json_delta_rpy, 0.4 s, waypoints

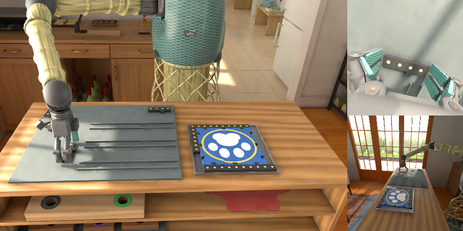R 831 -430 23, 0 -1 -100, -100 -9 0, 108. Base. Camera 1680 -42 725, -85 -2 -53, -3 100 2

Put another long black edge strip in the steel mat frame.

{"arm": {"position": {"x": 0.3, "y": -0.4, "z": 0.2}, "rotation": {"roll": 0.6, "pitch": 0.0, "yaw": 0.0}, "grip": 0.79}, "base": {"forward": 0.1, "left": 0.0, "turn_left": 0.0}}
